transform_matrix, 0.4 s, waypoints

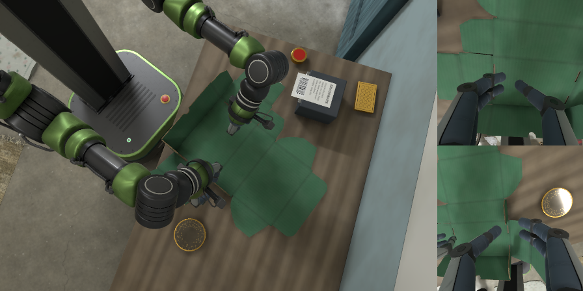R 645 -89 140, 18 8 -98, 2 -100 -7, 29, tips 0 -24 146, 12 22 147, -12 22 147. L 599 110 73, 1 0 -100, 0 -100 0, 16, tips 0 17 146, 12 -16 147, -12 -17 147. Base. Camera 710 -117 929, -14 15 -98, 78 63 -1
right matrix: 0.984 0.015 0.179 0.645 0.002 -0.997 0.075 -0.089 0.179 -0.074 -0.981 0.140; gripper: 0.029; thumb: 0.000 -0.024 0.146; index: 0.012 0.022 0.147; middle: -0.012 0.022 0.147
left matrix: 1.000 -0.001 0.007 0.599 -0.001 -1.000 -0.004 0.110 0.007 0.004 -1.000 0.073; gripper: 0.016; thumb: 0.000 0.017 0.146; index: 0.012 -0.016 0.147; middle: -0.012 -0.017 0.147
base: 0.000 0.000 0.000

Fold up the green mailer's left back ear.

right matrix: 0.991 0.009 0.137 0.669 -0.001 -0.998 0.071 -0.068 0.137 -0.070 -0.988 0.073; middle: -0.012 0.023 0.146
left matrix: 1.000 -0.002 0.003 0.597 -0.002 -1.000 0.001 0.127 0.003 -0.001 -1.000 0.077; gripper: 0.012; thumb: 0.000 0.015 0.146; index: 0.012 -0.014 0.147; middle: -0.012 -0.014 0.147
